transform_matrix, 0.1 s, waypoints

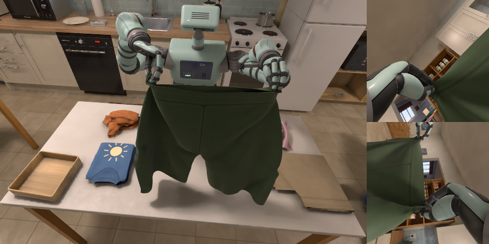R 713 -120 1336, 76 0 -65, 38 81 44, 0, tips 13 33 105, 18 44 105, 5 45 106. L 713 204 1336, 86 0 -50, -50 0 -86, 0, tips 13 -38 102, 18 -47 106, 4 -45 104. Base. Camera 1145 -8 1610, -72 -4 -70, -8 100 2
right matrix: -0.526 0.380 0.760 0.713 0.584 0.811 -0.002 -0.120 -0.618 0.444 -0.649 1.336; gripper: 0.000; thumb: 0.013 0.033 0.105; index: 0.018 0.044 0.105; middle: 0.005 0.045 0.106
left matrix: 0.001 -0.503 0.865 0.713 -1.000 0.001 0.002 0.204 -0.002 -0.865 -0.503 1.336; gripper: 0.000; thumb: 0.013 -0.038 0.102; index: 0.018 -0.047 0.106; middle: 0.004 -0.045 0.104
base: 0.000 0.000 0.000

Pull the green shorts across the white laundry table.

right matrix: -0.530 0.380 0.758 0.712 0.582 0.813 -0.001 -0.121 -0.616 0.441 -0.653 1.337; thumb: 0.018 0.068 0.084; index: 0.015 0.022 0.093; middle: 0.004 0.033 0.099
left matrix: 0.002 -0.510 0.860 0.713 -1.000 0.000 0.002 0.204 -0.001 -0.860 -0.510 1.338; thumb: 0.017 -0.064 0.087; index: 0.016 -0.024 0.094; middle: 0.004 -0.037 0.100
base: 0.000 0.000 -0.001
